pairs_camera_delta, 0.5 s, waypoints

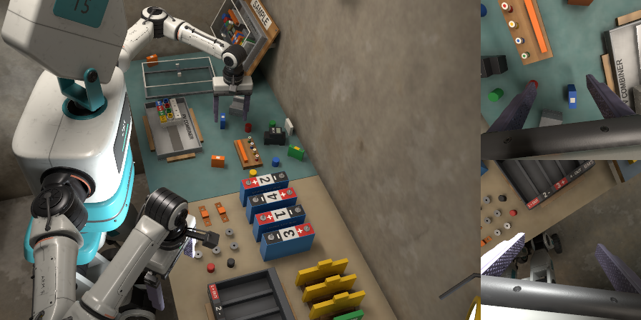R -145 258 992, -6 66 74, -40 67 -63, 128. L -35 -152 1601, -7 67 74, -99 6 -14, 90. Base. Camera 1187, 6 -66 -75

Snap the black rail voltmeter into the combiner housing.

R: position x=+0 y=+0 z=+0 | L: position x=+165 y=+27 z=-9 rotation rx=-0.2 ry=+5.2 rz=+5.0 | base forward=+0 left=+0 turn_left=+0.0
